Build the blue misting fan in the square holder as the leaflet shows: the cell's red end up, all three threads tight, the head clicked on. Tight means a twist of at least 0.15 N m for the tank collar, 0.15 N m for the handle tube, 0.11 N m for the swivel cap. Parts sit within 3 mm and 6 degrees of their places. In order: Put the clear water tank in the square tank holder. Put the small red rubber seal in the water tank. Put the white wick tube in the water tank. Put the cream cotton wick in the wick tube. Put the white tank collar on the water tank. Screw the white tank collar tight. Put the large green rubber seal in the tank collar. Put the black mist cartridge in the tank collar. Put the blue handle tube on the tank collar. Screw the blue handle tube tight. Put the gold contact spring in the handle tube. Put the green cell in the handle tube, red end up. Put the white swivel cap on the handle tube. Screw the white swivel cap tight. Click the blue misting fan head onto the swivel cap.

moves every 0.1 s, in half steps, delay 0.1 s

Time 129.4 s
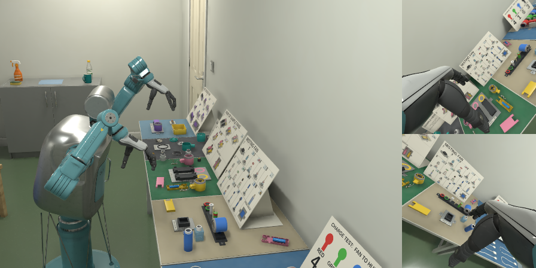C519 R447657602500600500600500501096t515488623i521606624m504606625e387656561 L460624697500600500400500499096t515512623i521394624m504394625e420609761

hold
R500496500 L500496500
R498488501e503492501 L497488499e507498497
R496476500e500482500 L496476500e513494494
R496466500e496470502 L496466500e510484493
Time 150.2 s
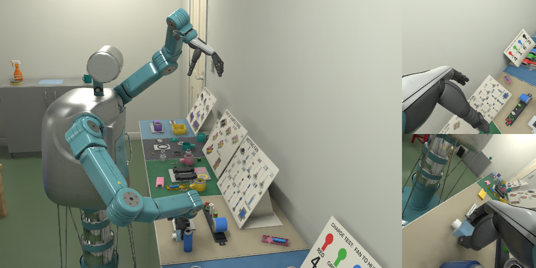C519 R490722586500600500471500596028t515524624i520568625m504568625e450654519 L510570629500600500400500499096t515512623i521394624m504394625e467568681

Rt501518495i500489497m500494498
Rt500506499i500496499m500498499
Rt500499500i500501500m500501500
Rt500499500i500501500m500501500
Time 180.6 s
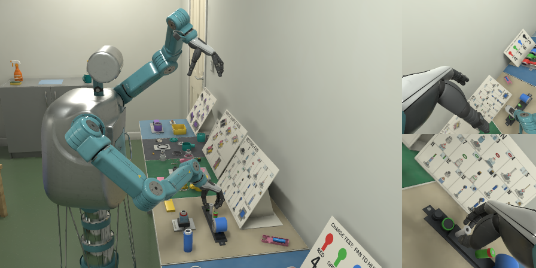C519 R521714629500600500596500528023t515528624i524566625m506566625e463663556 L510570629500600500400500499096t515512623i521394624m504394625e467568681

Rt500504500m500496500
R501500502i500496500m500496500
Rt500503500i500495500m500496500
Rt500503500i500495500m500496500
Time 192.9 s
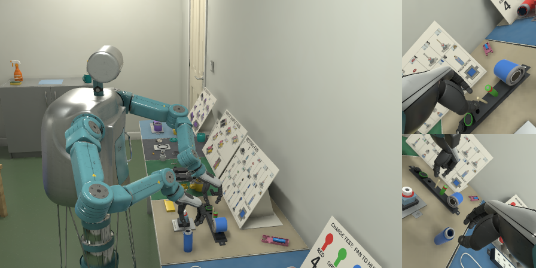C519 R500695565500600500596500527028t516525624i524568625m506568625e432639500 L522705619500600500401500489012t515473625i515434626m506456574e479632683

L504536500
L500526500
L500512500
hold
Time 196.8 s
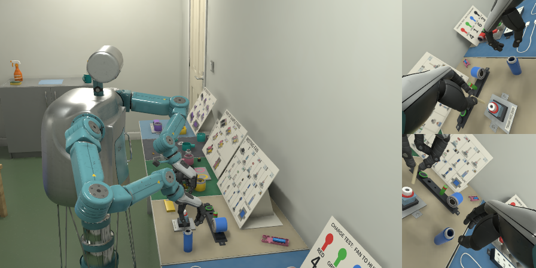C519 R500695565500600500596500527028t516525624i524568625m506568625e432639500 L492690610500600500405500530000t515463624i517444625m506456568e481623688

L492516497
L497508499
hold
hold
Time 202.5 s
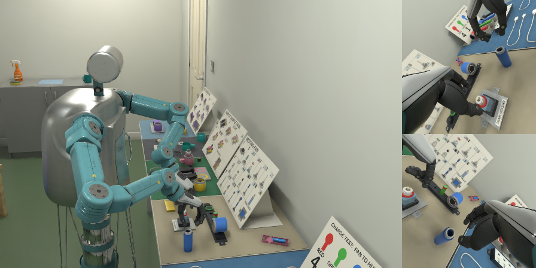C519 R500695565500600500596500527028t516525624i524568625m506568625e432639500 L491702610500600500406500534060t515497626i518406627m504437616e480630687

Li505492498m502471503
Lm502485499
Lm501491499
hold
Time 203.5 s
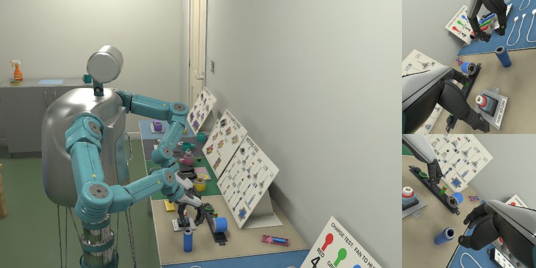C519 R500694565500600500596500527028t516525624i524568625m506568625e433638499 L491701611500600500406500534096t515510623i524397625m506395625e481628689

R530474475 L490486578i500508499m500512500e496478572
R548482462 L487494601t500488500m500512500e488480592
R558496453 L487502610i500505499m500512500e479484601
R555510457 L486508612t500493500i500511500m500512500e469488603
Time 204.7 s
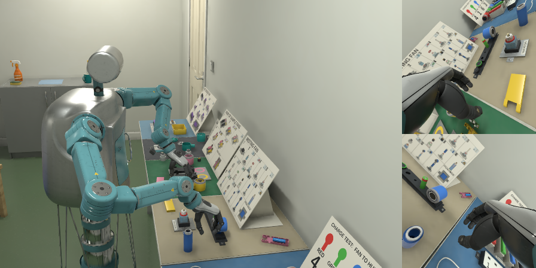C519 R515695553500600500596500527028t516525624i524568625m506568625e435638500 L482703675500600500406500534050t515485624i523420625m506420625e445623751

L477508612t500501500
L477506612
L475506611
L472504610
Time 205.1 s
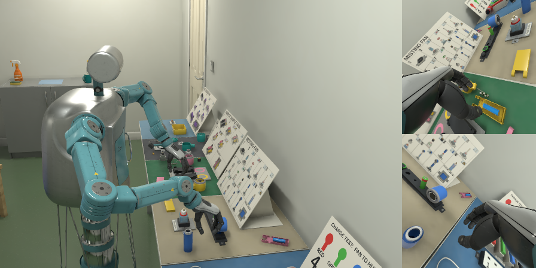C519 R515695552500600500596500527028t516525624i524568625m506568625e435638500 L478705699500600500406500534050t515486624i523420625m506420625e418619761

L470502611
L470502611
L468502607
L471500598
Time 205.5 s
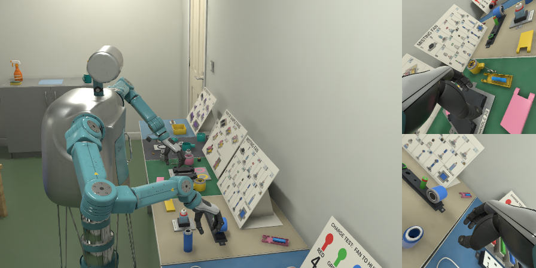C519 R515695552500600500596500527028t516525624i524568625m506568625e435638500 L471705722500600499406500533050t515486624i523420625m506420625e397615762

L473498588
L475498580
L477498573e487478495
L479500567503500501500e471500494
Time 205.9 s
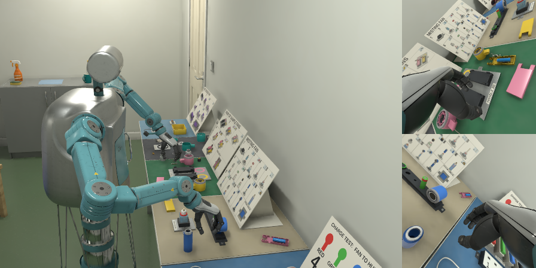C519 R515695552500600500596500527028t516525624i524568625m506568625e435638500 L466705740500600500406500533050t515486624i523420625m506420625e392607761

L479498565e464516493
L473500579e456528490
L467500595
L464504603
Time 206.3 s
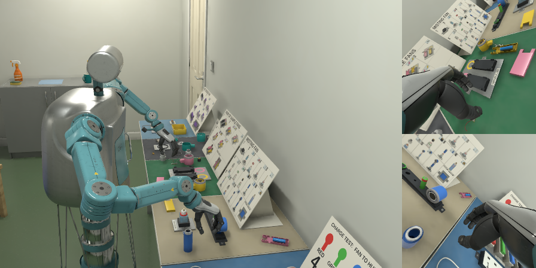C519 R515695552500600500596500527028t516525624i524568625m506568625e435638500 L461705756499600501406499533050t515486624i523420625m506420625e383612759

L465508605
L467514599500500500500
R500500500 L471518589
L480522562
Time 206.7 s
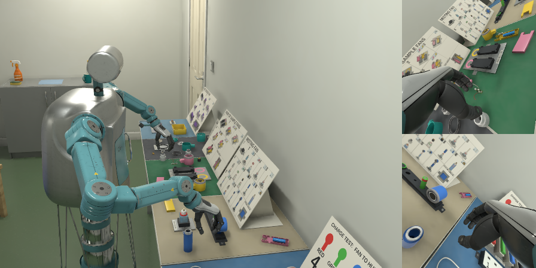C519 R515695552500600500596500527028t516525624i524568625m506568625e435638500 L454706775500600500406500533050t515486624i523420625m506420625e381618758

L489522534
L495514513
L498506505
hold
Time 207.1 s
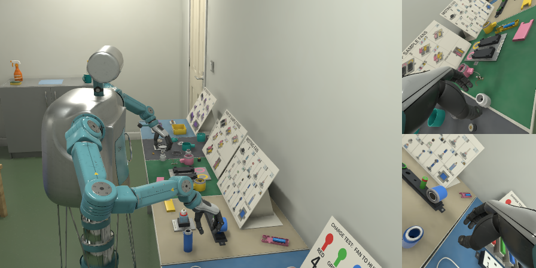C519 R515695552500600500596500527028t516525624i524568625m506568625e435638500 L452710784500600500406500534050t515486624i523420625m506420625e384622758

hold
hold
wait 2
Le491514495
Le485528492
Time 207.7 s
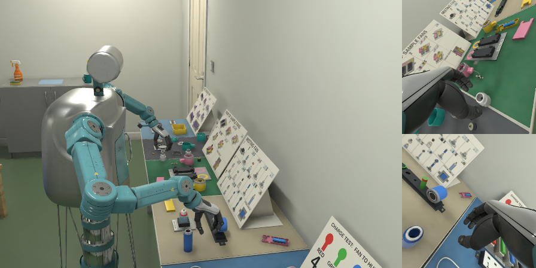C519 R515695552500600500596500527028t516525624i524568625m506568625e435638500 L451710784499600500406499533050t515486624i523420625m506420625e384623758

Le481536487
Le482542484
Le486546484
Le487548482
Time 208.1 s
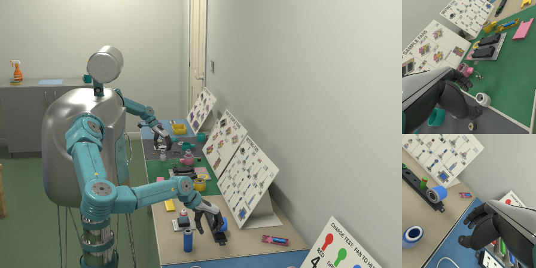C519 R515695552500600500596500527028t516525624i524568625m506568625e435638500 L451710784500600500406499533050t515486624i523420625m506420625e380632755

Le490554478
Le493556477
Le500558476
L500502500e504556476
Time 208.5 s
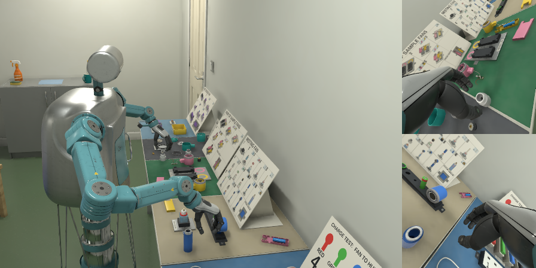C519 R515695552500600500596500527028t516525624i524568625m506568625e435638500 L451710784500600500406499533050t515486624i523420625m506420625e379643750

L503510496e506544480
L505524491e507530486
L505544491e513526490
L504558494499500498500
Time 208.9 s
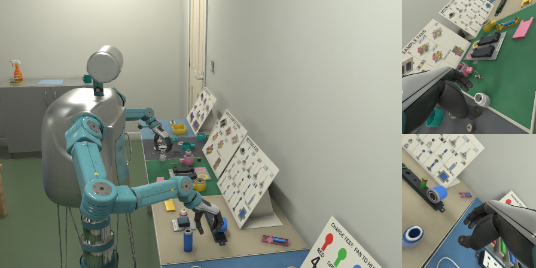C519 R515695552500600500596500527028t516525624i524568625m506568625e435638500 L452714783499600500406499533050t515486624i523420625m506420625e381651747

L501552497
L499536498
L500516500
L500506500
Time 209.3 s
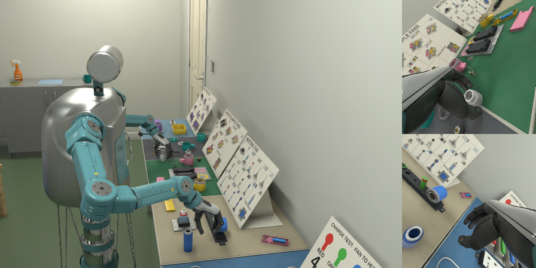C519 R515695552500600500596500527028t516525624i524568625m506568625e435638500 L452723782500600500406500533050t515486624i523420625m506420625e383654746

hold
hold
Lt500497500i500503500m500503500
Lt500492500i500508500m500508500
Lt500488500i500512500m500512500
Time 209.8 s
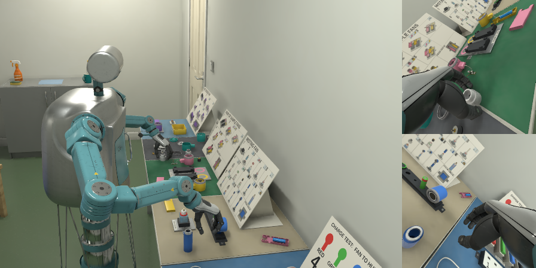C519 R515695552500600500596500527028t516525624i524568625m506568625e435638500 L452723782500600500406500533045t515483624i523423625m506423625e383654746

Lt500489500i500512500m500512500
Lt500497500i500502500m500502500
Lt501483496i499508498m500508497
Lt503467487i498515495m499515493
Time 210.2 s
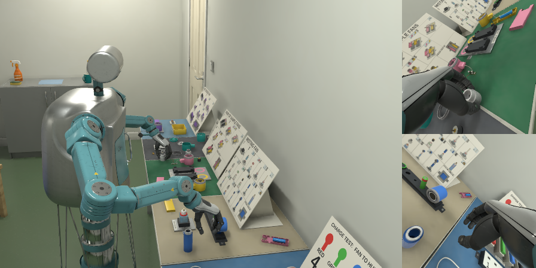C519 R515695552500600500596500527028t516525624i524568625m506568625e435638500 L452723782500600500406500533029t515475624i523431625m506431625e383654746

Lt505459481i498521493m499520491
Lt505462482i498520493m499520491
Lt505461482i497523492m499523490
Lt504462482
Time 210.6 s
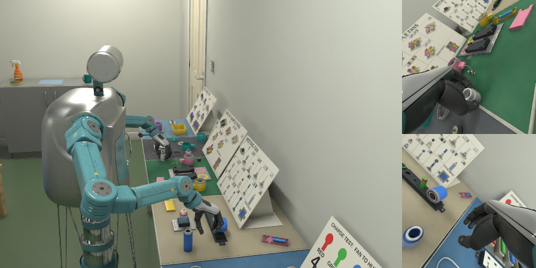C519 R515695552500600500596500527028t516525624i524568625m506568625e435638500 L452723782500600500406500533024t516471624i524432625m505432625e383654746

Lt504465485i497521493m500521492
Lt503469487i498517494m502517493
Lt502472490i498515496m502514495
Lt502476491i498513496m500513495
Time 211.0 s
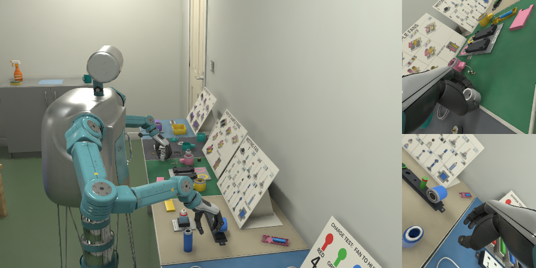C519 R515695552500600500596500527028t516525624i524568625m506568625e435638500 L452723782500600500406500533025t515473624i524433625m506432625e383654746

Lt501478493i498511497m500512496
Lt501481494i498510497m500511496
Lt501482495
Lt501482495i498509498m500510497e499490507
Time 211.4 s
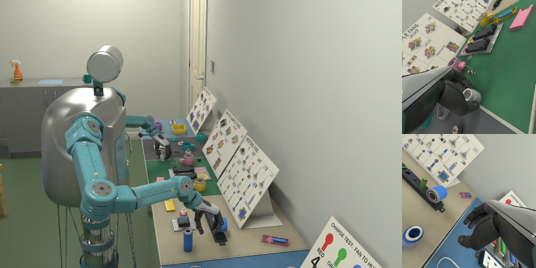C519 R515695552500600500596500527028t516525624i524568625m506568625e435638500 L452723782500600500406500533026t515474624i524433625m507432625e383654746

Lt502479494i498510498m499511496e496474515
Lt502474491i498512497m499513495e497464521
Lt503472490i498514496m499514494e499464521
L500492500
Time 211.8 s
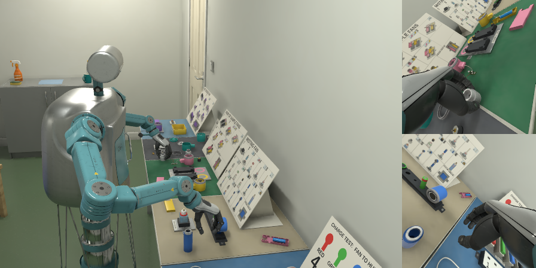C519 R515695552500600500596500527028t516525624i524568625m506568625e435638500 L452723782500600500406500533025t515473624i524433625m506433625e383648749

L499480498
L503458492
L506436480e470474501
L515426456t502474491i498513496m500513495e463464502
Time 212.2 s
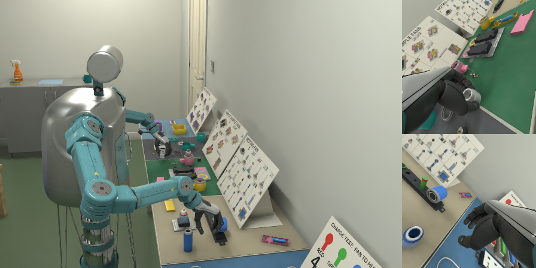C519 R515695553500600500596500527028t516525624i524568625m506568625e435638500 L453715780500600500406500533025t515473624i524433625m506433625e379643750

L522434430t502475492i498512496e466458503
L529450411t502476492m500512495e474464501
L531466402t502477493i498511497m500512496e483472501
L533482396t502478493m500511496e493480503
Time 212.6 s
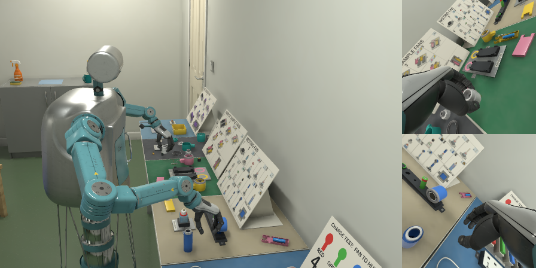C519 R515695552500600500596500527028t516525624i524568625m506568625e435638500 L458704763500600500406500533025t515474624i523433625m506433625e373636751

L534492394e508488507
L535500395i499511497e516494510
L535504395
L535506395e545480525
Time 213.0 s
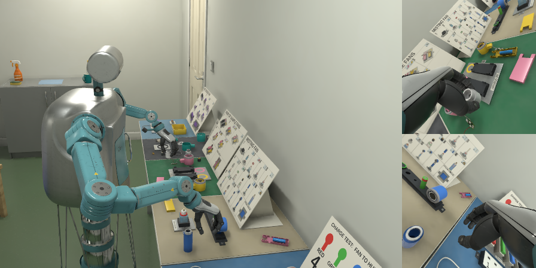C519 R515695552500600500596500527028t516525624i524568625m506568625e435638500 L466704741500600501406500533026t515474624i524433625m506433625e376633753

L534506394t502477492i498512496m500512495e565472531
L531508397500500500500e591452539
L529506401t502476492e618436540
L527504397t502472490i498513496m500513495e640438530
